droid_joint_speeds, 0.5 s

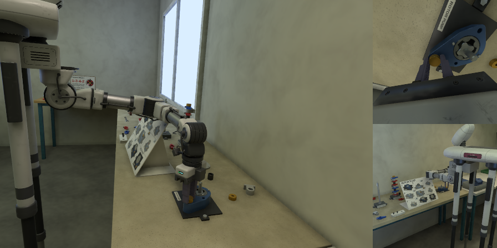R joints 5 84 93 91 -84 -87 151, 586 -428 55, 0 0 -100, 92 38 0, 27. Torso joints 661. Base. Camera 214 -986 456, 51 83 -22, 86 -50 7

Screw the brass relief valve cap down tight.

[-0.01, -0.01, 0.00, 0.01, 0.01, 0.01, 0.01, 0.62, 0.000, 0.000, 0.000, 0.000]
